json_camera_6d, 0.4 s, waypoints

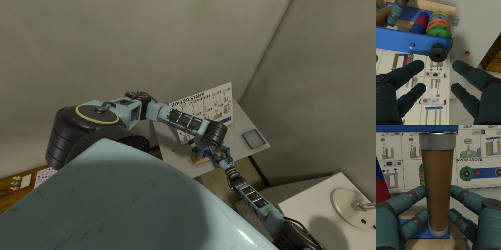R 178 141 756, -34 -71 61, 94 -29 18, 25, tips 19 -21 129, 19 20 130, -19 19 130, -19 -19 130. L 53 87 624, -16 26 95, -86 43 -27, 36, tips 19 26 131, 19 -26 131, -19 -26 131, -19 26 131. Base. Head 39 58. Camera 787, 0 -53 -85
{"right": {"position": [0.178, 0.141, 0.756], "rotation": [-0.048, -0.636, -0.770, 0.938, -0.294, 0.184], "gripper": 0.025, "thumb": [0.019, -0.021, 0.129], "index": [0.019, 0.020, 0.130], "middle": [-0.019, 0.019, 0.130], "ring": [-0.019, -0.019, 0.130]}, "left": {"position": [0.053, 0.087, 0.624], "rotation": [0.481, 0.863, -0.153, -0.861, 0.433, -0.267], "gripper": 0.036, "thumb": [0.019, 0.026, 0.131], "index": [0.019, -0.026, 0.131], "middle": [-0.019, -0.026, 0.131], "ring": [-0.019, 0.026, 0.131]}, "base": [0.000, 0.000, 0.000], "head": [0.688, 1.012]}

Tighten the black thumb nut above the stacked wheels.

{"right": {"position": [0.178, 0.141, 0.756], "rotation": [-0.048, -0.634, -0.772, 0.935, -0.300, 0.188], "gripper": 0.010, "thumb": [0.019, -0.002, 0.122], "index": [0.019, -0.012, 0.114], "middle": [-0.019, -0.009, 0.116], "ring": [-0.019, 0.010, 0.115]}, "left": {"position": [0.053, 0.089, 0.628], "rotation": [0.481, 0.862, -0.160, -0.861, 0.431, -0.271], "gripper": 0.036, "thumb": [0.019, 0.027, 0.131], "index": [0.019, -0.027, 0.131], "middle": [-0.019, -0.026, 0.131], "ring": [-0.019, 0.026, 0.131]}, "base": [0.000, 0.000, 0.001], "head": [0.685, 1.012]}
